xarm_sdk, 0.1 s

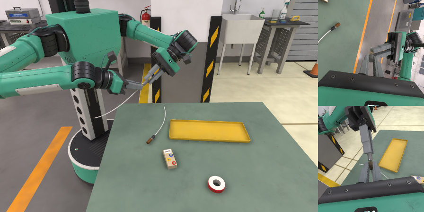R 600 -153 1016, 31 85 -43, 94 -35 0, 10. L 617 -109 1033, -28 -77 -58, -42 -44 79, 12. Camera 1102 -624 1366, -54 64 -55, 77 64 -1
right.set_servo_cartesian([599.9, -153.5, 1015.7, -179.3, -64.8, 69.0])
right.set_gripper_position(80)
left.set_servo_cartesian([616.6, -109.1, 1032.8, 126.1, -11.2, -28.3])
left.set_gripper_position(94)

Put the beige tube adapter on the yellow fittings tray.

right.set_servo_cartesian([599.6, -154.4, 1015.6, -179.5, -64.5, 69.1])
right.set_gripper_position(0)
left.set_servo_cartesian([616.5, -108.7, 1033.8, 126.1, -11.1, -28.3])
left.set_gripper_position(210)
